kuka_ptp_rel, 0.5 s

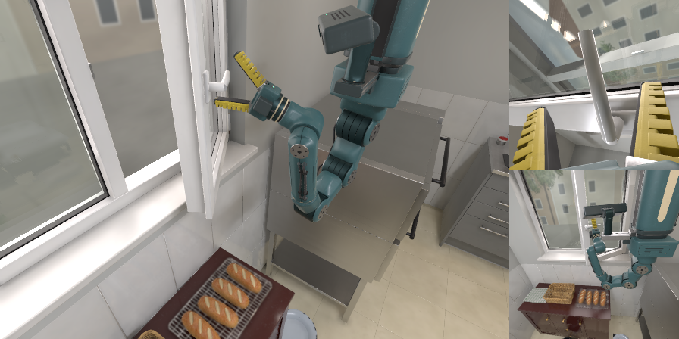R joints 10 18 36 110 -65 -58 -70, 324 -266 1778, 33 -85 42, 22 -36 -91, 92. Torso joints 649. Base. Camera 818 145 1972, -68 -44 -58, -56 83 4

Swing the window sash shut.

PTP_REL {A1 -1.62, A2 2.42, A3 -3.85, A4 -5.02, A5 -5.12, A6 1.90, A7 7.24}
